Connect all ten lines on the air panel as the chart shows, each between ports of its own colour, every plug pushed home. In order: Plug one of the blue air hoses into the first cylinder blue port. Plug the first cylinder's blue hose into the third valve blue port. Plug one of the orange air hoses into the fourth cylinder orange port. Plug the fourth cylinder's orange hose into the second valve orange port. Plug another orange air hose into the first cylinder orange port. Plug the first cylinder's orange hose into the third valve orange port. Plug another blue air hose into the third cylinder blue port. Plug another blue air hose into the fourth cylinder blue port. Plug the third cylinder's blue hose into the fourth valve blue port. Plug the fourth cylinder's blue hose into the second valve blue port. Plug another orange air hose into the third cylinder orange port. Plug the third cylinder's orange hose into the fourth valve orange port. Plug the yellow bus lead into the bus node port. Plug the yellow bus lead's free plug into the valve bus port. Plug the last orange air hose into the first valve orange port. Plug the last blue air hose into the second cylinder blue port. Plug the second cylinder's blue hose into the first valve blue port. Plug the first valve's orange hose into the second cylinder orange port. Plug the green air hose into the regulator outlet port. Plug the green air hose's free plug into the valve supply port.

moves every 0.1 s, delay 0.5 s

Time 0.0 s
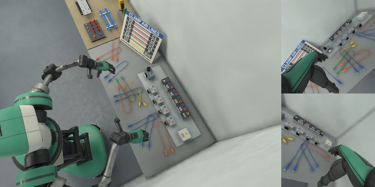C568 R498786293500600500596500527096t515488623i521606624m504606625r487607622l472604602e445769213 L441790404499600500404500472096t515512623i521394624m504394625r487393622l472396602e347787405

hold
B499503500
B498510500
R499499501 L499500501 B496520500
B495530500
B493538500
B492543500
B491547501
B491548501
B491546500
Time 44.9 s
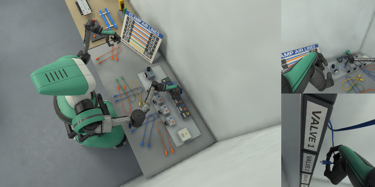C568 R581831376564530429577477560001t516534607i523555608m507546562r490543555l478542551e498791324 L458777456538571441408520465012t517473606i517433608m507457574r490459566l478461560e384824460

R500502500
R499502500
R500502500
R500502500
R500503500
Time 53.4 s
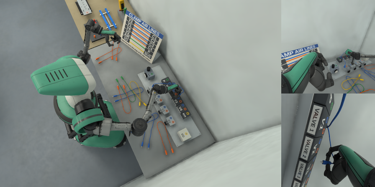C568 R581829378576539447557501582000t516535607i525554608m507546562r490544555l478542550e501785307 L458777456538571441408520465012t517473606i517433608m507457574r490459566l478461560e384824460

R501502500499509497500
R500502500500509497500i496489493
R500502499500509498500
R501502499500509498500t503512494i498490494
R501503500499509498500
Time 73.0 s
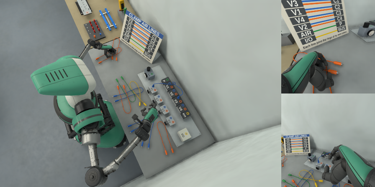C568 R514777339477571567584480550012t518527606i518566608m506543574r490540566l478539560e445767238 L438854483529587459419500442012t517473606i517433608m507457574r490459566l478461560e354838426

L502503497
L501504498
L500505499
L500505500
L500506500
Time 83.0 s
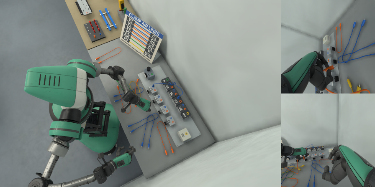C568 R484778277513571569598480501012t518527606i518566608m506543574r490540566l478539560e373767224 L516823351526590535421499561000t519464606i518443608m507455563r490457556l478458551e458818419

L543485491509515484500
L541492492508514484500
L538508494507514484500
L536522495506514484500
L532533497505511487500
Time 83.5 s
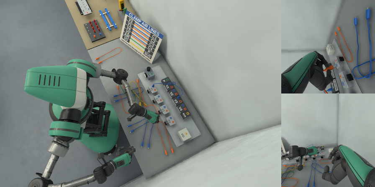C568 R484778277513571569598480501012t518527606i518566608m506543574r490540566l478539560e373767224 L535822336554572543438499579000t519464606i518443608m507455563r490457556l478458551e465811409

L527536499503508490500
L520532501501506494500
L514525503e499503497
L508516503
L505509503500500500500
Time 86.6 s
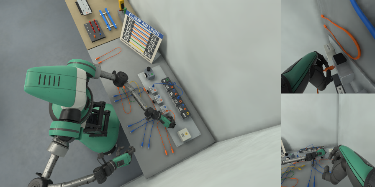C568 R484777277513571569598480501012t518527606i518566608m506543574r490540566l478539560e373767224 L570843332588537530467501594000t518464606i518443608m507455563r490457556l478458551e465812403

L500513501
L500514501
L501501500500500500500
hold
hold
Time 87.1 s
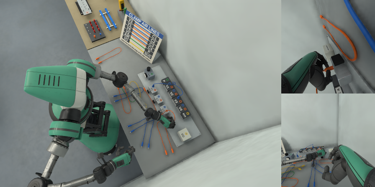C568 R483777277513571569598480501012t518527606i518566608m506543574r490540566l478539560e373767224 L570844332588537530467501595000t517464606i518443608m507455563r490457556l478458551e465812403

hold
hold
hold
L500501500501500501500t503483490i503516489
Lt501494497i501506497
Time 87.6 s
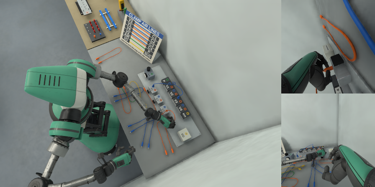C568 R484778277513571569598480501012t518527606i518566608m506543574r490540566l478539560e373767224 L570845332588537530467502595000t516464606i519444608m507455563r490457556l478458551e464813403

Lt500501500i499500500
Lt500501500i500499500
L500501501t500502500i500498500
Lt500502500i500498500
Lt500506500i499493499m500500502r500501501l500501501
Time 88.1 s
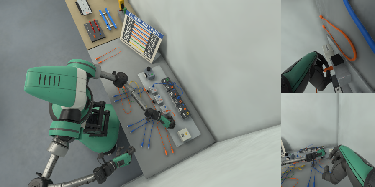C568 R484777277513571569598480501012t518527606i518566608m506543574r490540566l478539560e373767224 L570844332588537530468501595000t516464606i519443608m507455563r490457556l478458551e465812403

R500500500 Lt501508500i499491499m500501506r500501502
Lt501504500i499494499r500502506l501502505
Lm499500506r500501504l501501503
Lm499500506r500503504l501501506
L499497500r500502504
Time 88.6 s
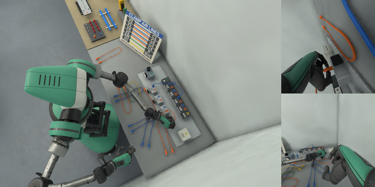C568 R484777277513571569598480501012t518527606i518566608m506543574r490540566l478539560e373767224 L569845332588538530467500595005t516468606i518440608m507455563r490457556l478458551e465812403

L498494499m500500503l500501504
L495488498
L491482497r500499501
L484477495r500499501
L478474493499498501500r500499501
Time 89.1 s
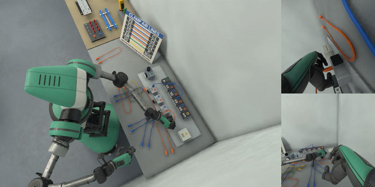C568 R484778277513571569598480501012t518527606i518566608m506543574r490540566l478539560e373767224 L569845332588537530467500595013t517473606i517433607m506456572r490460562l479460557e465812403

L475474494498494505500
L476475494497491509500
L481477495495486514500
L485479497493481518500
L488480499490479519500
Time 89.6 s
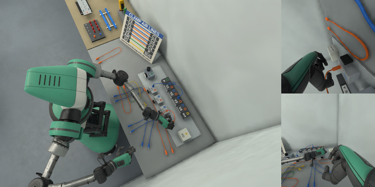C568 R484778277513571569598480501012t518527606i518566608m506543574r490540566l478539560e373767224 L564836330588537530467501595013t517473606i517433607m506456574r490460565l478461560e465812406

L489480501489478519500
L489482502487478519500
L489484502486478518500e507480481
L488487503485478517500e510475491
L488487504484478515500e509477497
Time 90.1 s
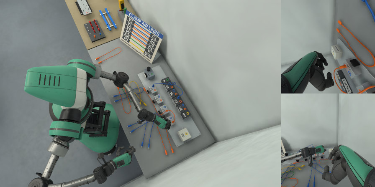C568 R484778277513571569598480501012t518527606i518566608m506543574r490540566l478539560e373767224 L553825329569558544446500584013t517473606i517433607m506456574r490460566l478461560e466809402

L487488504483478513500e507482502
L487487505482478512500e505490503
L487486506481478511500
L487485506480478510500e500502506
L487486505481481508500e502498513
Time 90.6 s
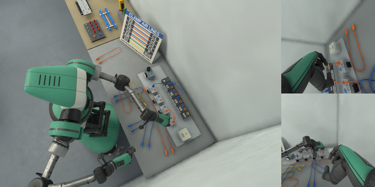C568 R484778277513571569598480501012t518527606i518566608m506543574r490540566l478539560e373767224 L546818330527586544418497557013t517473606i517433607m506456574r490460566l478461560e470800391

L488488505484483505500e503496517
L491492504489488504500e503497514
L495495502493493502500e502498509
L498498501496497501500e501499505
hold
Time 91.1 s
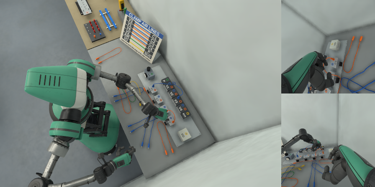C568 R484778277513571569598480501012t518527606i518566608m506543574r490540566l478539560e373767224 L538812331497599516403493523013t517473606i517433607m506456574r490460566l478461560e472797393

hold
hold
B500500503
B499500513
B497499528
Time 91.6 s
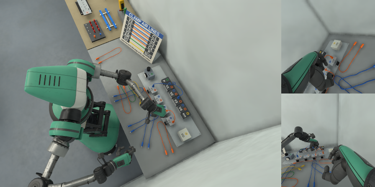C568 R484777277513571569598480501012t518527606i518566608m506543574r490540566l478539560e373767224 L534809332492600499401492509013t517473606i517433607m506456574r490460566l478461560e473796399

L500499501 B495498543
B495498555
B494498564
B493498571
B493498575
B493497575
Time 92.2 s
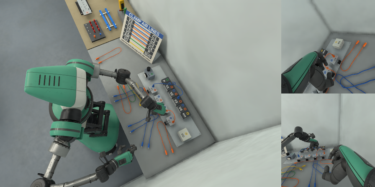C568 R486778280511571570598480505012t518527606i518566608m506543574r490540566l478539560e378767224 L534809337492600499400492505013t517473606i517433607m506456574r490460566l478461560e470796403

B493497572
L500500499 B493498566
B494498557
B496499545
B497499531
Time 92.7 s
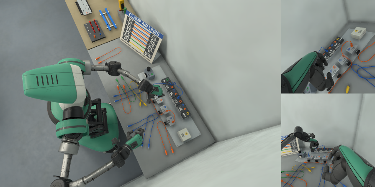C568 R496778305494571570594480528012t518527606i518566608m506543574r490540566l478539560e404767224 L530809371492600497402492482013t517473606i517433607m506456574r490460566l478461560e452795420

B498500516
hold
hold
hold
L498506500498498499500e496502505
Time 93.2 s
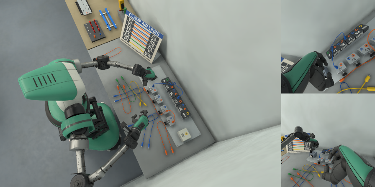C568 R500777329479571567585480548012t518527606i518566608m506543574r490540566l478539560e429767230 L519809401493600495408492461013t517473606i517433607m506456574r490460566l478461560e432795431

L495515499495495498500e492505512
L491530498491490496500e484513520
L488543498487486494500e476527519
L485553498484484491500e467545510
L484557497484483490500
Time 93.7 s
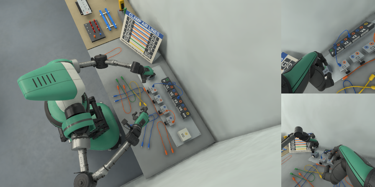C568 R501778332477571567584480550012t518527606i518566608m506543574r490540566l478539560e431767231 L517809405493600495410492458013t517473606i517433607m506456574r490460566l478461560e429795433

L486556497487485492500
L490549497491489494500
L495540498495494497500
L498531499498498499500
L500520500
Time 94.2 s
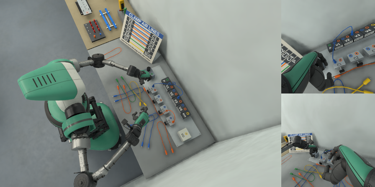C568 R501777332477571567584480550012t518527606i518566608m506543574r490540566l478539560e431767231 L513826403506597478418492443013t517473606i517433607m506456574r490460566l478461560e419807440

L500512500
L500505500
hold
hold
hold
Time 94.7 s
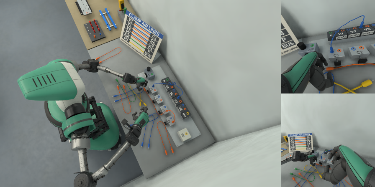C568 R501778332477571567584480550012t518527606i518566608m506543574r490540566l478539560e431767231 L509850402519592466428490431013t517473606i517433607m506456574r490460566l478461560e406822439

L500500501
L502501501
L503502502
L504503502
L503503502
L503503502
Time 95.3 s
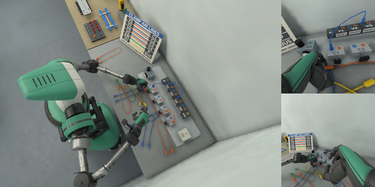C568 R501778332477571567584480550012t518527606i518566608m506543574r490540566l478539560e431767231 L509853402519592466428490431013t517473606i517433607m506456574r490460566l478461560e406823438

L503502502500499499500
L504502502
L503503501
L501504501
L500504500
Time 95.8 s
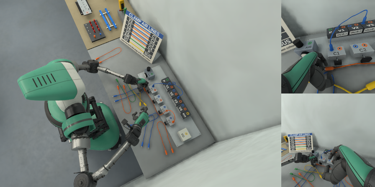C568 R501778332477571567584480550012t518527606i518566608m506543574r490540566l478539560e431767231 L510854403519592466428490431013t517473606i517433607m506456574r490460566l478461560e406823438

L500505500
L500505500
L500504500
L500504500e500498502
L500504500
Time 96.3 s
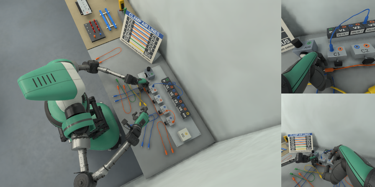C568 R501778332477571567584480550012t518527606i518566608m506543574r490540566l478539560e431767231 L512856404520592467428490431013t517473606i517433607m506456574r490460566l478461560e406823437

L500500500i500500501
L499499500
hold
hold
hold
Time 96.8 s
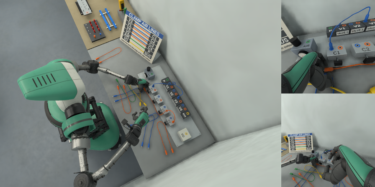C568 R500777332477571567584480550012t518527606i518566608m506543574r490540566l478539560e431767231 L512858403520592467428491431013t517473606i517433607m506456574r490460566l478461560e406823437

hold
Li500501501
L499500500
L497499499499500501500
L496499498
L496500498i499500500
L496500498
L496500498
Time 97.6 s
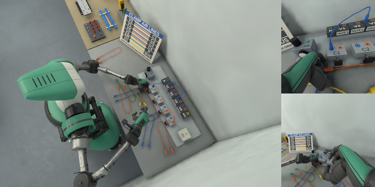C568 R500778332477571567584480550012t518527606i518566608m506543574r490540566l478539560e431766231 L512858404520592467428491431013t517473606i518434608m506456574r490460566l478461560e406823437

L496500498i500500499
L496500498
L497501499
L499502500
L500503500
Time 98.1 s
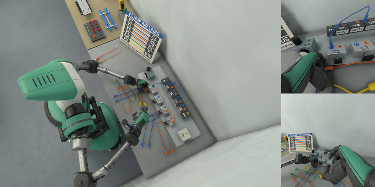C568 R500778332477571567584480550012t518527606i518566608m506543574r490540566l478539560e431766231 L510858403519592466429489431013t517473606i517434608m506456574r490460566l478461560e405823438

L500504500
L499504500
L500500500i500499501
hold
L500500500
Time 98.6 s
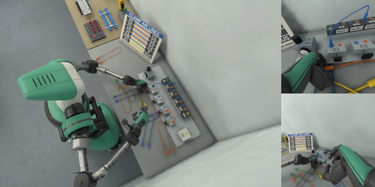C568 R500778332477571567584480550012t518527606i518566608m506543574r490540566l478539560e431766231 L508858402519592466429489431012t517473606i517434607m506456574r490460566l478461560e404824438

Li499499501
hold
hold
hold
hold
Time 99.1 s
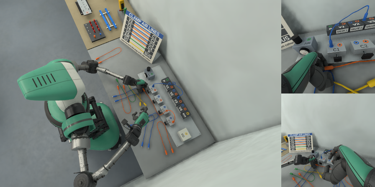C568 R501778332477571567584480550012t518527606i518566608m506543574r490540566l478539560e431766231 L508858402520592466429490431012t517473606i518434607m506456574r490460566l478461560e404824438

hold
Lt501497500i500502501
L498500499t500497499i500502499
L496499498t501491496i502509496m500500498r500500498l501499498
L495499498501501500500t502484493i503516492m500500497r500500497l501500497
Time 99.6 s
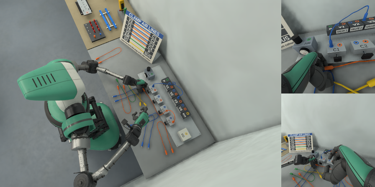C568 R500778332477571567584480550012t518527606i518566608m506543574r490540566l478539560e431766231 L508858402519592466428490431013t517473606i517434608m506456574r490460566l478461560e404824438

L496499498t502482491i503517490m500500497r500500497l501500497
L497501498500500500500t501487494i502512494m500500497r500500497l501500497
L499503499t501490496i500509497m500500497r500500497
L500504500t501495497i498504499m500500497r500500497l500500498
L500501500t500502502i499496505m500500497r500500497l500500498
